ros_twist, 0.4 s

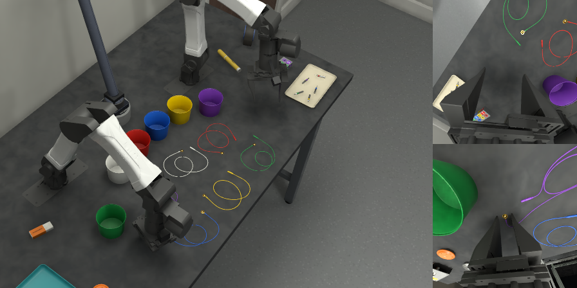R 374 -261 12, -3 0 -100, 25 97 -1, 26. L 365 308 116, 22 -11 -97, -79 -60 -11, 75. Camera 981 -938 1457, -35 56 -76, 78 62 10

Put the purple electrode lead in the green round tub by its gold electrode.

right_twist: {linear: {x: 0.001, y: 0.004, z: 0.000}, angular: {x: 0.02, y: 0.00, z: 0.00}}
right_gripper: {position: 0.020}
left_twist: {linear: {x: 0.000, y: 0.000, z: 0.000}, angular: {x: 0.00, y: 0.00, z: 0.00}}
left_gripper: {position: 0.075}
